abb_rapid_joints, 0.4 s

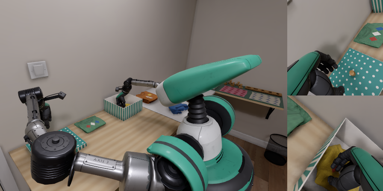R joints 111 27 -105 45 96 -65 18, 726 -247 69, -26 1 -97, 97 0 -26, 18, tips 15 30 124, 21 63 125, 4 64 125, -13 63 122, -28 64 109. L joints 123 44 -103 62 108 -60 -10, 708 278 199, 0 0 -100, -90 43 0, 46, tips 15 -16 124, 21 -78 125, 4 -78 125, -12 -78 122, -28 -80 109. Torso joints 153. Base. Camera -36 498 648, 55 -73 -41, -79 -62 5
T_ROB_R: MoveAbsJ [110.6,27.0,-104.7,44.6,96.1,-64.6,18.1], vmax, fine, tool0;
T_ROB_R: g_MoveTo 18.4;
T_ROB_R: Set_thumb [15.4,30.2,124.4];
T_ROB_R: Set_index [20.9,63.3,125.3];
T_ROB_R: Set_middle [3.9,63.9,124.9];
T_ROB_R: Set_ring [-12.9,62.9,122.0];
T_ROB_R: Set_little [-28.0,64.4,109.2];
T_ROB_L: MoveAbsJ [123.4,43.9,-103.0,61.6,107.7,-60.3,-9.6], vmax, fine, tool0;
T_ROB_L: g_MoveTo 46.5;
T_ROB_L: Set_thumb [14.7,-16.3,124.4];
T_ROB_L: Set_index [20.8,-77.9,125.5];
T_ROB_L: Set_middle [3.9,-77.6,125.3];
T_ROB_L: Set_ring [-12.1,-77.8,122.0];
T_ROB_L: Set_little [-27.9,-80.1,109.2];
Set_torso [152.6];
Set_base [0.0,0.0,0.0];

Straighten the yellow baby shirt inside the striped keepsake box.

T_ROB_R: MoveAbsJ [111.4,27.0,-103.8,43.2,96.3,-66.2,16.6], vmax, fine, tool0;
T_ROB_R: g_MoveTo 20.1;
T_ROB_R: Set_thumb [15.5,29.1,124.6];
T_ROB_R: Set_index [20.8,64.0,125.3];
T_ROB_R: Set_middle [3.9,64.5,124.9];
T_ROB_R: Set_ring [-12.9,64.3,122.0];
T_ROB_R: Set_little [-28.1,67.0,109.2];
T_ROB_L: Set_thumb [14.8,-16.2,124.4];
T_ROB_L: Set_index [20.7,-78.0,125.4];
T_ROB_L: Set_ring [-12.1,-77.2,122.0];
T_ROB_L: Set_little [-27.8,-80.3,109.2];
Set_base [-0.2,0.1,0.0];
